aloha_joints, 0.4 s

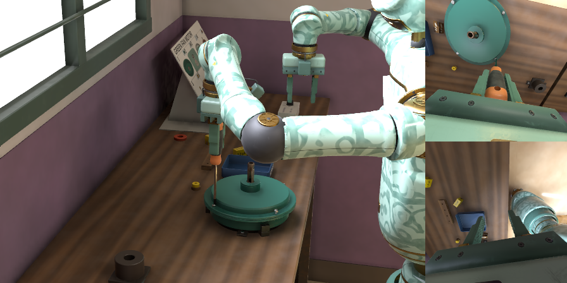R joints 117 75 -91 132 -119 120 -83, 380 -310 192, 0 0 -100, -99 -17 0, 52. L joints 100 26 -71 93 140 -139 -66, 530 117 203, 1 2 -100, 8 100 2, 32. Torso joints 234. Base. Camera 243 1558 801, 19 -91 -37, -98 -21 1
[1.737, 0.454, -1.242, 1.625, 2.440, -2.419, -1.145, 0.29, 2.046, 1.311, -1.591, 2.304, -2.081, 2.089, -1.446, 0.48, 0.234, 0.000, 0.000, 0.000]

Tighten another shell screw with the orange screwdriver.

[1.708, 0.449, -1.215, 1.621, 2.427, -2.442, -1.808, 0.21, 2.050, 1.308, -1.590, 2.301, -2.080, 2.093, -1.448, 0.48, 0.233, 0.000, 0.000, 0.000]
